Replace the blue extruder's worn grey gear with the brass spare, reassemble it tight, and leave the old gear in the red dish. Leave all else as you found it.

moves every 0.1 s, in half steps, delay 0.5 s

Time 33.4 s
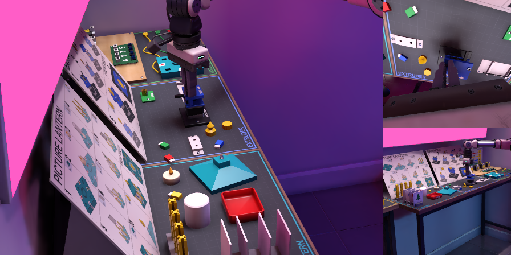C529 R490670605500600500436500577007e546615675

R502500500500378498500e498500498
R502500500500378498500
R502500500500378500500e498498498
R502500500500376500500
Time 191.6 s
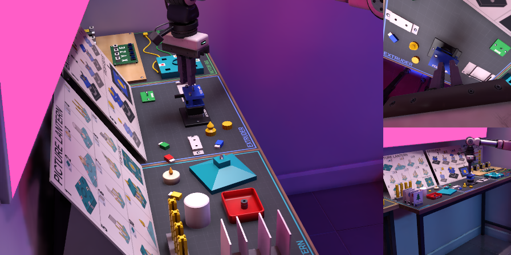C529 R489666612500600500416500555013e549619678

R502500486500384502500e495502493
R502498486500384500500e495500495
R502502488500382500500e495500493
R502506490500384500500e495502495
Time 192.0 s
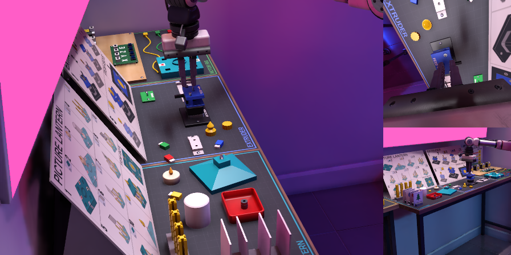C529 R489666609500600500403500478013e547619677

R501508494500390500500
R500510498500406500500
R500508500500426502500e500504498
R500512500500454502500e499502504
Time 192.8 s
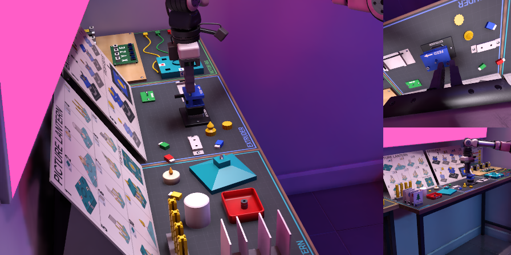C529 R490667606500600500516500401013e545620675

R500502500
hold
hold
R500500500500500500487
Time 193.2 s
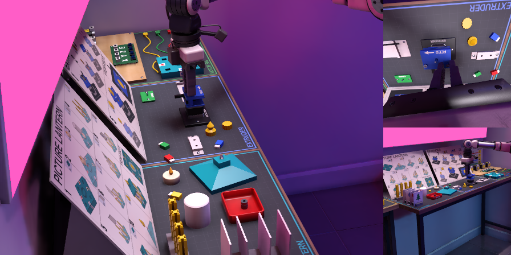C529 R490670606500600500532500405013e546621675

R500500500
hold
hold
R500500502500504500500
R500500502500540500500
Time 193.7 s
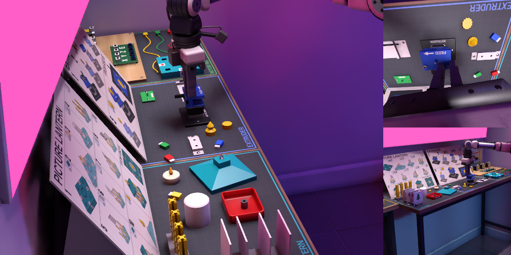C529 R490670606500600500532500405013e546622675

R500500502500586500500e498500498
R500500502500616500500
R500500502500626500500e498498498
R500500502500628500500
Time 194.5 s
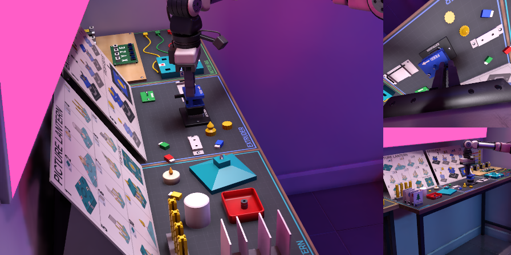C529 R490670605500600499475499403007e546622675

R501500504502628498500
R501500504502628498500e502498502
R501500504500628500500
R501500504500628498500e502500502
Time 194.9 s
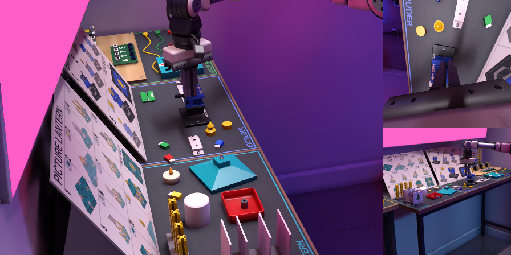C529 R490670605500600499410499457007e546623675

R503500505500628498500
R503500505500628498500e500502500
R504500503500628498500
R504500503500628498500e500500500
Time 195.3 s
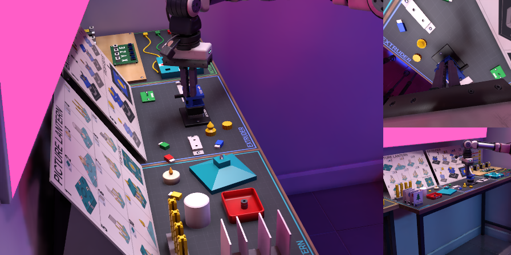C529 R489670605500600500409500541007e545624674

R504500503500628498500
R504500503498628498500
R504500501498628498500e502510500
R504500501498630498500
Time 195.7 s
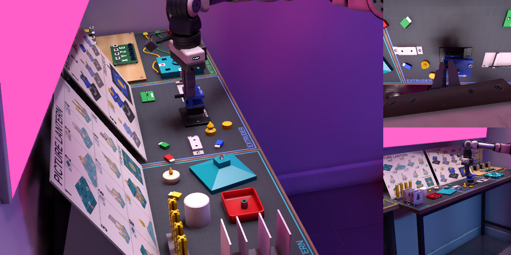C529 R489670605499600500473500596007e545624674

R502500500500628498500e500502500
R502500498500628498500
R502500498500624500500e500504500
R502500498500588500500
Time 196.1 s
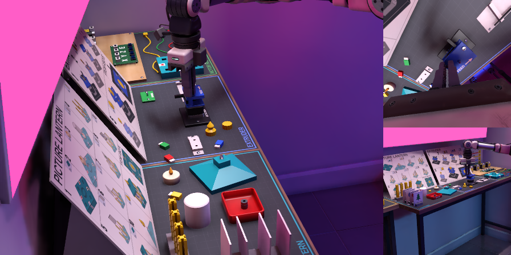C529 R489670605499600500556501583007e545626674

R500500498500542500500
hold
hold
R500500498498498500510
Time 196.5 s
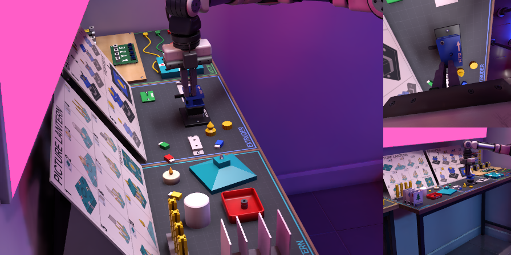C529 R489670606500600500600500509007e545627674

R500500498498498500506
hold
hold
hold
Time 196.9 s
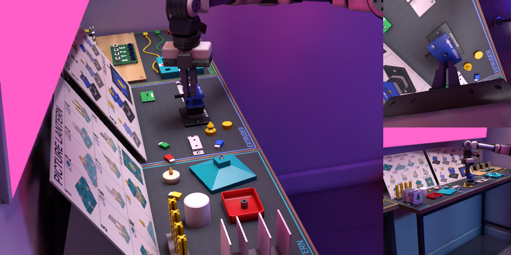C529 R490670606500600501598500480007e545627674

hold
R500500502500496500500
R500500502500460500500
R500500500500414500500e500490502
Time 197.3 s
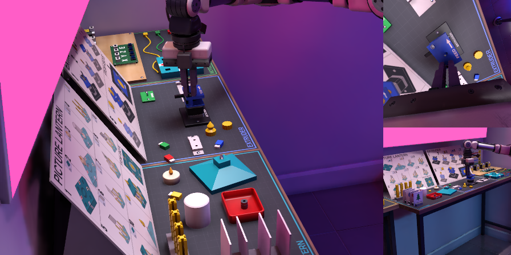C529 R490670605500600500598500480015e545627674

R500500500500384500500
R500498500500376502500
R500500500500374500500e502492502
R500500500500372500500
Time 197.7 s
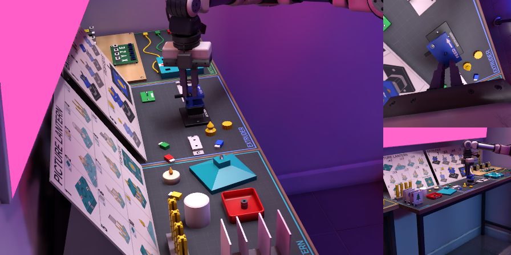C529 R490670605500600500599500483013e545627674

R500500500502372500500
R500502500500374500500e502496502
R500500500500374500500
R500500502500374500500e502492502
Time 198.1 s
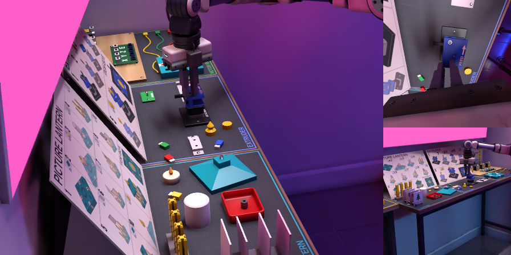C529 R490670605500600499582500557013e545627674

R500500500500372500500
R500500500500372500500e500488502
R500500500500374500500
R500498502502374502500
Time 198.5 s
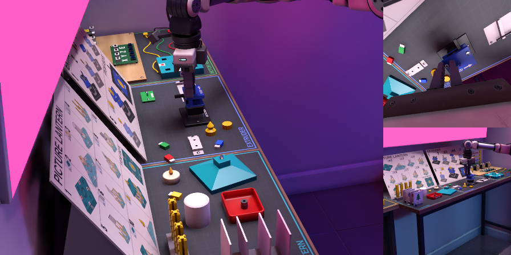C529 R490670605500600500509500600013e545625674

R500498500500374500500e500494500
R502500500500374500500
R500500500500374500500e500494500
R500502500500372500500
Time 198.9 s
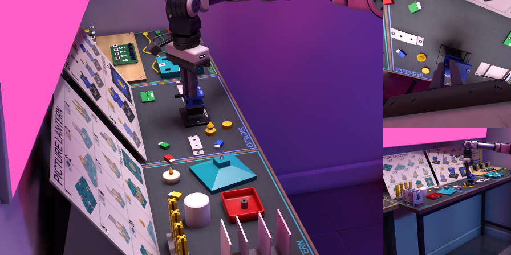C529 R490670605500600500429500570013e546624674

R500500500500372500500e502494502
R500500500500374500500
R500500500500374502500e503492505
R500500500500374502500
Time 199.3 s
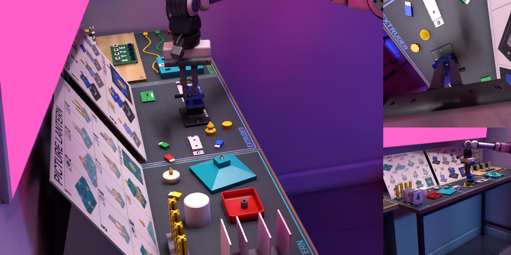C529 R490670606500600500400500492013e546623675

R502500500502372500500
R500498500502376500500e502496502
R500500500500412500500
R500500500500460500500
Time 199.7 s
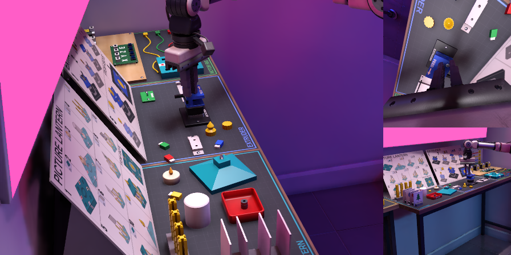C529 R490670606500600500443500418013e546622675

hold
hold
hold
R500500500500500500487
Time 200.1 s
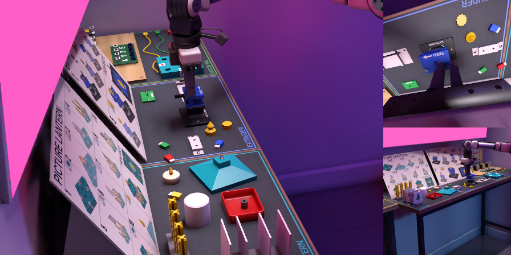C529 R490670606500600500524500403013e546622675

hold
hold
hold
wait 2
R500500502500518500500
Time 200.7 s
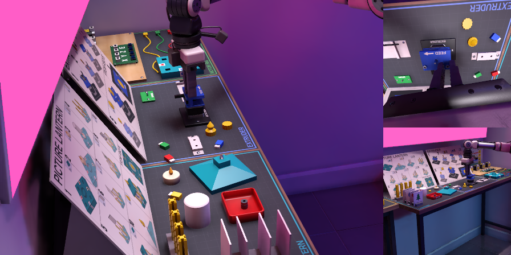C529 R490670605500600500532500405013e546621675

R500500502500562500500
R500500502500604500500e500500500
R500500502500624500500
R500500502500628500500e500500500
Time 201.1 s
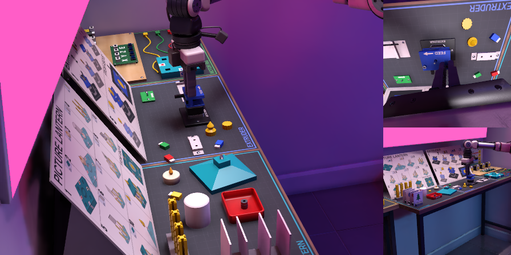C529 R490670605500600500532500405007e546622675

R499500504500628500500
R499500504500628500500e500498500
R499500504500628500500
R499500504500630500500e500498500
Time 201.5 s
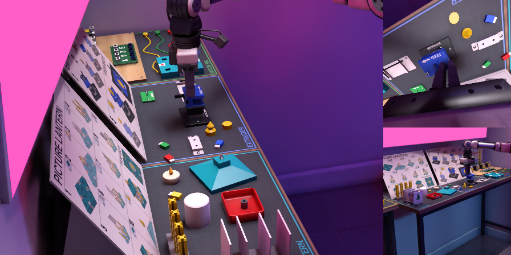C529 R490670605500600500486500401007e546622675

R499500504500630498500
R501500504500628498500e500502500
R501500504500628498500
R501500504500628498500e500500500
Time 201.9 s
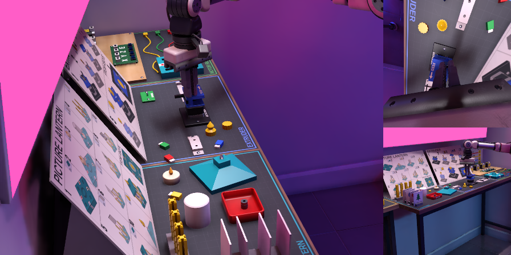C529 R490670605500600499415499447007e546623675

R503500505500628498500
R503500505500628498500e500500500
R503500505500628498500
R504500503500628498500e500502500
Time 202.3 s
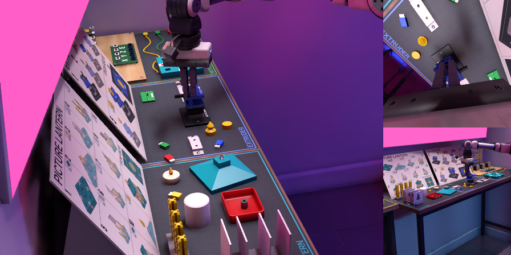C529 R489670605499600499405500531007e546623674

R504500503500628498500
R504500503500628498500e498502498
R504500501498628498500
R504500501498628498500e500504500
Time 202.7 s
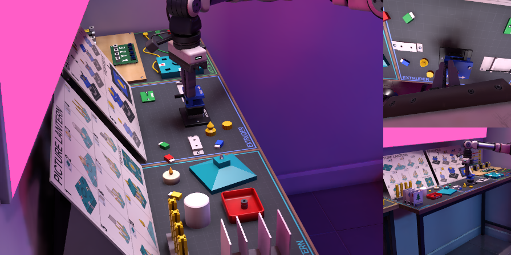C529 R489670605499600499463500593007e546624674

R504500501498628498500
R502500500498628498500
R502500498498628498500e498504498
R502500498500608500500
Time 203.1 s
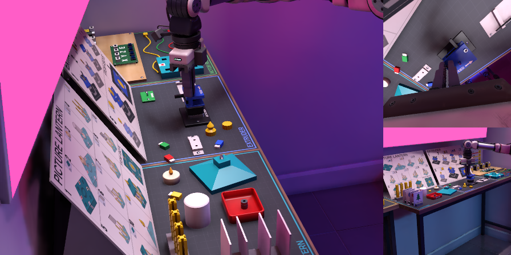C529 R489670605499600500548500588007e545625674

R500500498500564500500
hold
hold
hold
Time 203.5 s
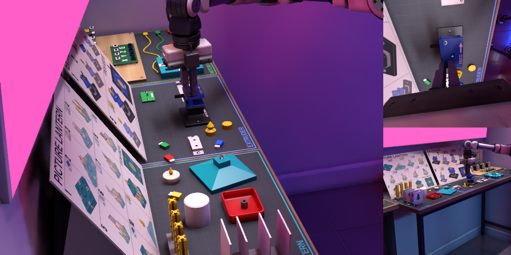C529 R489670606500600500598500519007e545627674

R500500498500498500510
R500500498500498500506
hold
hold
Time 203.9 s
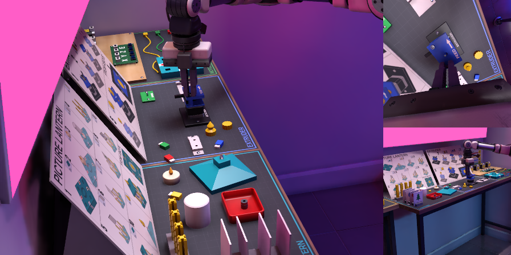C529 R490670606500600500598500480007e545627674

R500500500500482500500
R500500502500438500500
R500500500500396500500e502494502
R500500500500376500500
R500498500500374500500e502492502
R500500500500374500500
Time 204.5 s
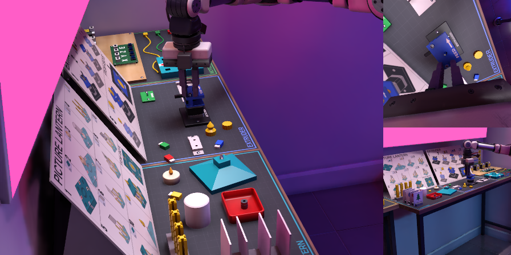C529 R490670605500600500598500481013e545627674

R500500500500374500500e502492502
R500502500500372500500
R500500502500372500500e500486502
R500500500500374500500
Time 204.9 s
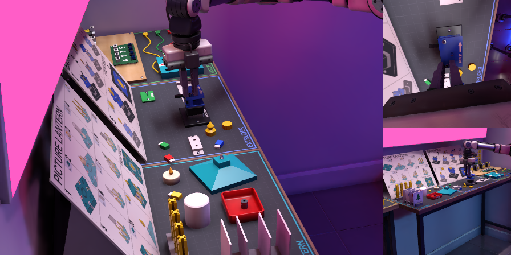C529 R490670605500600500592500539013e545626674

R500498500500374500500
R500498500500374500500e500496500
R500500500502374500500
R500500502502374502500e503490505
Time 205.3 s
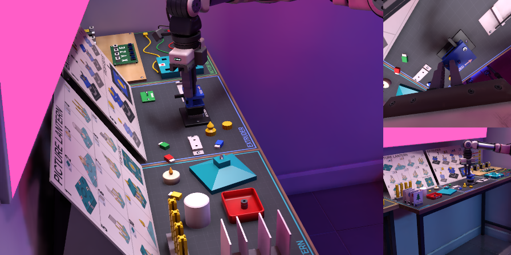C529 R490670605500600500530500595013e546625674

R500502500500372500500
R500500502500372500500e502494502
R500500498500374500500
R500500500500374500500e502496502
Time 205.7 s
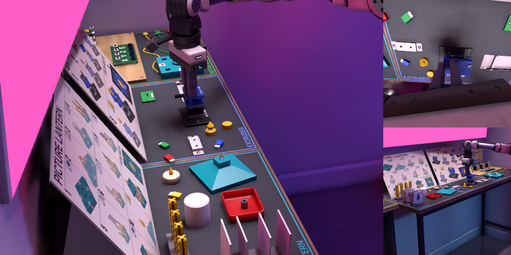C529 R490670605500600500446501584013e546624674

R500500500500374500500
R500500500500372500500e502494502
R502500500500374500500
R500500500502374500500e502494502
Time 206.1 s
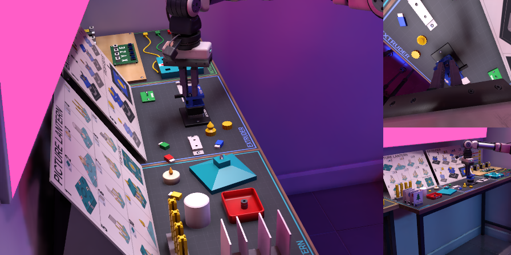C529 R490670606500600500401500513013e546623675

R500500500500374500500
R500500500500372500500e502496502
R500500500500390500500
R500500500500436502500
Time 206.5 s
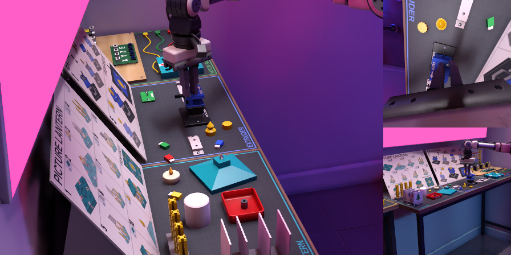C529 R490670606500600500426500432013e546623675

hold
R500500500500498500500
hold
R500500500500500500487
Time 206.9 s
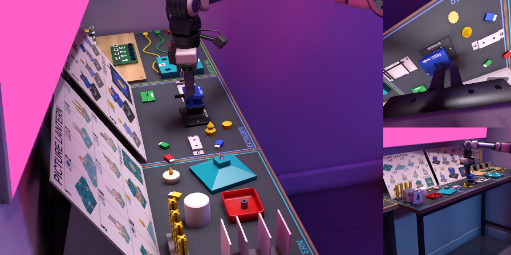C529 R490670606500600500504500400013e546622675

hold
hold
hold
hold
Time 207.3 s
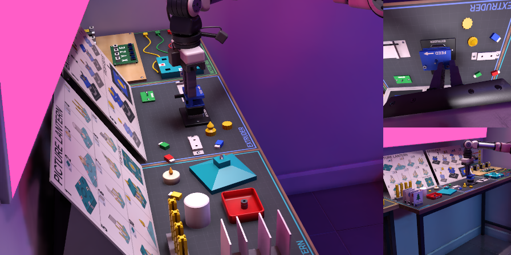C529 R490670606500600500532500405013e546622675

hold
R500500502500504500500
R500500502500540500500e502494502
R500500502500586500500
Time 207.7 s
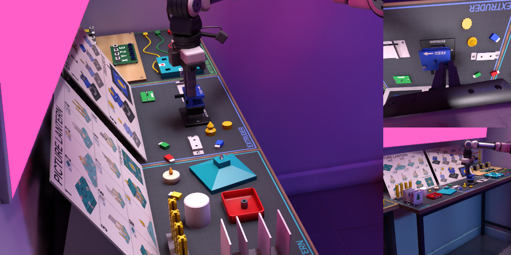C529 R490670605500600499532500405007e546622675

R500500502500618500500e500500500
R500500502500626498500
R499500504500628498500e500502500
R499500504500628498500
R499500504502628500500e502496502
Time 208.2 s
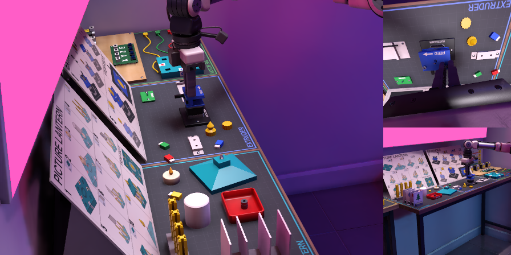C529 R490670605500600499524499403007e546622675

R499500504502628498500
R499500504502628498500e502498502
R501500504500630498500
R501500504500630500500e502502502
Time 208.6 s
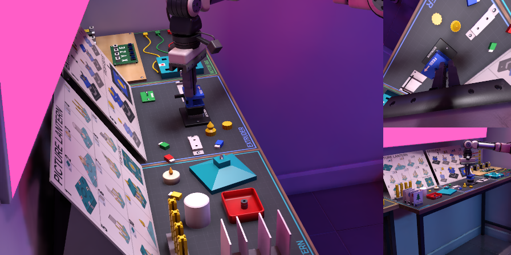C529 R490670605500600499445499416007e546623675

R501500504500628498500
R501500504500628498500e502500502
R503500505500628498500
R503500505500628498500e500500500
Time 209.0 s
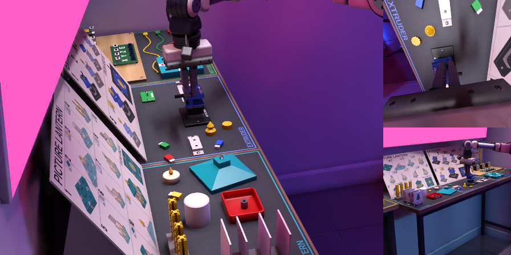C529 R490670605500600499401500488007e546623674

R503500505500628498500
R504500503500628498500e498504498
R504500503500628498500
R504500503500628498500e500502500
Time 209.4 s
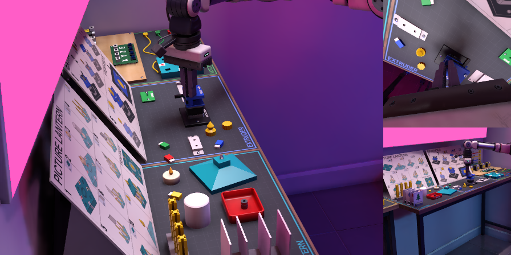C529 R489670605499600499427500568007e546624674

R504500501498628498500
R504500501498628498500e500502500
R502500500498628498500
R502500500500628498500e498502498
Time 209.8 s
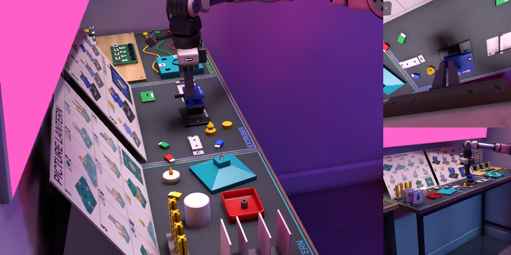C529 R489670605499600500506500600007e546625674

R502500500500626500500
R502500498500588500500
R500500498500542500500
hold
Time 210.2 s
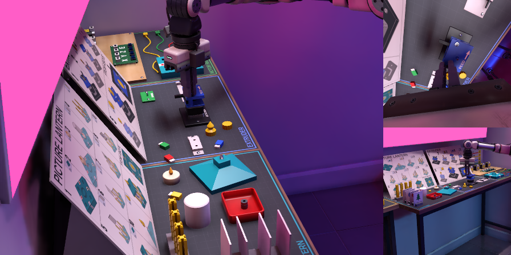C529 R489670605499600500580501560007e546626674

hold
R500500500498498500510
R500500500498498500506
hold
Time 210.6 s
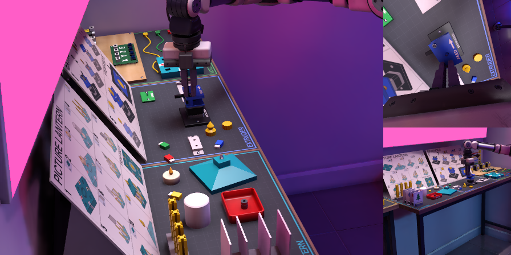C529 R490670605500600500599500485007e545627674

hold
R500500498500498500500
R500500500500462500500e500490502
R500500500500414500500
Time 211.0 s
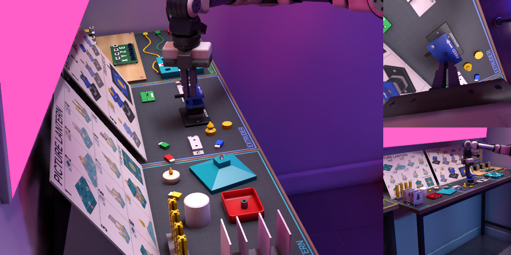C529 R490670605500600500598500480007e545628674

R500500502500382500500
R500500500500374500500e502492502
R500500500500374500500
R500498500500374500500
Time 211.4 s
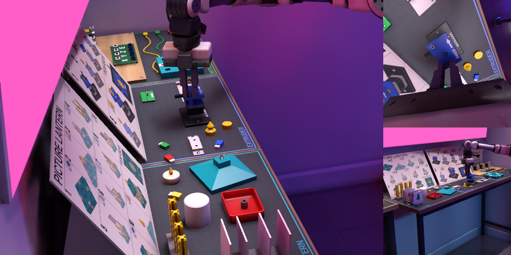C529 R490670605500600500598500481013e545628674

R500500500500374500500e502496502
R500500500500372500500
R502500500500372500500e502490502
R500500500500374500500
